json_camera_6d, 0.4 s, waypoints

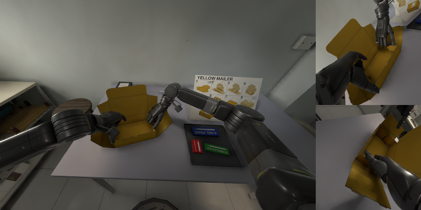R 16 103 640, 18 68 71, -94 33 -8, 0, tips 65 95 79, 23 80 105, 5 84 111, -13 77 105, -32 69 91. L -177 113 483, 3 67 74, -25 72 -65, 69, tips 16 10 123, 15 -104 124, 6 -43 75, -10 -40 66, -21 -39 60. Base. Head -15 36. Camera 562, 3 -74 -67
{"right": {"position": [0.016, 0.103, 0.640], "rotation": [0.291, 0.658, -0.695, -0.940, 0.330, -0.081], "gripper": 0.000, "thumb": [0.065, 0.095, 0.079], "index": [0.023, 0.080, 0.105], "middle": [0.005, 0.084, 0.111], "ring": [-0.013, 0.077, 0.105], "little": [-0.032, 0.069, 0.091]}, "left": {"position": [-0.177, 0.113, 0.483], "rotation": [0.967, 0.170, -0.188, -0.252, 0.719, -0.647], "gripper": 0.069, "thumb": [0.016, 0.010, 0.123], "index": [0.015, -0.104, 0.124], "middle": [0.006, -0.043, 0.075], "ring": [-0.010, -0.040, 0.066], "little": [-0.021, -0.039, 0.060]}, "base": [0.000, 0.000, 0.000], "head": [-0.254, 0.621]}

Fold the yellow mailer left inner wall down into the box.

{"right": {"position": [0.020, 0.113, 0.649], "rotation": [0.291, 0.644, -0.708, -0.931, 0.361, -0.054], "gripper": 0.000, "thumb": [0.065, 0.096, 0.080], "index": [0.025, 0.081, 0.107], "middle": [0.005, 0.084, 0.111], "ring": [-0.015, 0.080, 0.107], "little": [-0.032, 0.069, 0.091]}, "left": {"position": [-0.240, 0.101, 0.459], "rotation": [0.842, 0.365, -0.397, -0.528, 0.705, -0.473], "gripper": 0.071, "thumb": [0.016, 0.011, 0.123], "index": [0.015, -0.105, 0.124], "middle": [0.006, -0.043, 0.075], "ring": [-0.010, -0.040, 0.066], "little": [-0.021, -0.039, 0.060]}, "base": [0.000, 0.000, 0.000], "head": [-0.254, 0.621]}
